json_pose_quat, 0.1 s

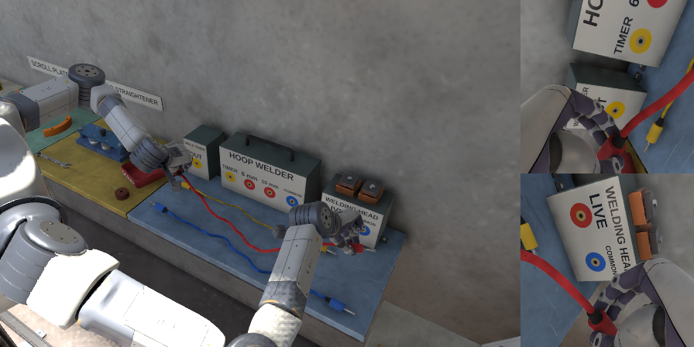R 659 -388 131, 32 -47 -82, 85 52 4, 15, tips 15 31 124, 25 61 125, 7 61 125, -10 42 57, -22 42 51. L 499 158 130, 6 54 -84, -100 -3 -8, 16, tips 15 -33 123, 24 -64 125, 6 -63 124, -10 -43 56, -22 -42 51. Base. Camera 61 -705 853, 53 58 -62, 74 -67 1
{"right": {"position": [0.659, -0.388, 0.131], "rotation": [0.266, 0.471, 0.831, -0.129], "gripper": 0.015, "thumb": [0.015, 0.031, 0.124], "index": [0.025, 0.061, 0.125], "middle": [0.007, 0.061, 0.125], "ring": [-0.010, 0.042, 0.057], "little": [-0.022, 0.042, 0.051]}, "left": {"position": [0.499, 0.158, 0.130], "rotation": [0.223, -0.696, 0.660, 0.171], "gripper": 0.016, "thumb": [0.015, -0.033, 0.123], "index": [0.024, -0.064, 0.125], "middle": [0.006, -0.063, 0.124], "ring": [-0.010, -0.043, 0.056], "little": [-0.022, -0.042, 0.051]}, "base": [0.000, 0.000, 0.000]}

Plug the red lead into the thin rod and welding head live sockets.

{"right": {"position": [0.661, -0.372, 0.137], "rotation": [0.275, 0.390, 0.868, -0.139], "gripper": 0.001, "thumb": [0.018, 0.054, 0.116], "index": [0.022, 0.049, 0.120], "middle": [0.006, 0.051, 0.120], "ring": [-0.010, 0.042, 0.056]}, "left": {"position": [0.513, 0.133, 0.137], "rotation": [0.232, -0.633, 0.719, 0.166], "gripper": 0.001, "thumb": [0.017, -0.054, 0.115], "index": [0.022, -0.053, 0.121], "middle": [0.005, -0.054, 0.120], "ring": [-0.010, -0.042, 0.056], "little": [-0.021, -0.041, 0.051]}}
